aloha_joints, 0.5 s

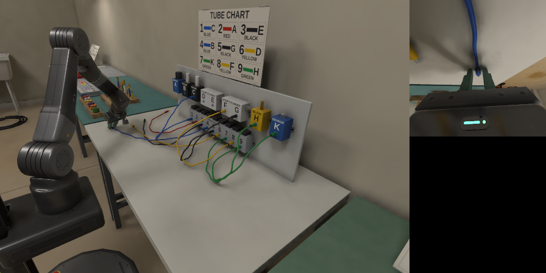R joints -49 44 82 46 43 -91, 380 467 876, -18 55 -82, -95 -31 0, 22. Torso joints 428. Base. Camera 106 -821 1422, 53 72 -45, 81 -59 1
[-0.856, 0.770, 1.439, 0.801, 0.758, -1.580, 0.20, 0.428, 0.000, 0.000, 0.000]

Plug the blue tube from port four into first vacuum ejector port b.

[-0.856, 0.770, 1.440, 0.800, 0.758, -1.579, 0.00, 0.428, 0.000, 0.000, 0.000]
